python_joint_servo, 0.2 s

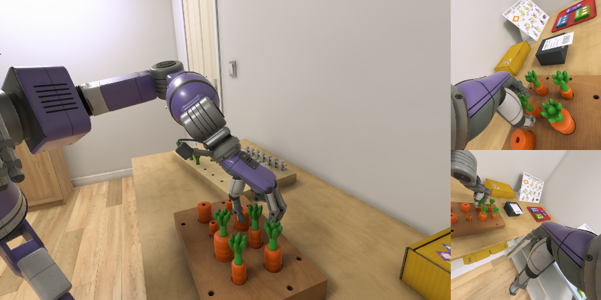R joints 157 20 -79 131 -87 100 -70, 355 16 282, 0 0 -100, 100 0 0, 96, tips 15 -12 123, 21 106 124, 4 106 125, -13 107 122. L joints -32 119 57 104 64 -54 64, 593 304 103, 0 0 -100, -98 -18 0, 40, tips 15 -19 124, 23 -75 125, 6 -75 125, -10 -41 66. Torso joints 306. Base. Camera 781 -59 391, -53 78 -32, 84 55 -5
right.servo_j([2.735, 0.356, -1.378, 2.286, -1.518, 1.745, -1.215])
right.gripper.move(0.096)
right.move_thumb(0.015, -0.012, 0.123)
right.move_index(0.021, 0.106, 0.124)
right.move_middle(0.004, 0.106, 0.125)
right.move_ring(-0.013, 0.107, 0.122)
left.servo_j([-0.563, 2.078, 0.987, 1.815, 1.118, -0.943, 1.125])
left.gripper.move(0.040)
left.move_thumb(0.015, -0.019, 0.124)
left.move_index(0.023, -0.075, 0.125)
left.move_middle(0.006, -0.075, 0.125)
left.move_ring(-0.010, -0.041, 0.066)
torso.move(0.306)
base.move(0.000, 0.000, 0.000)

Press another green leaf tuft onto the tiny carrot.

left.servo_j([-0.550, 2.077, 0.990, 1.816, 1.132, -0.952, 1.114])
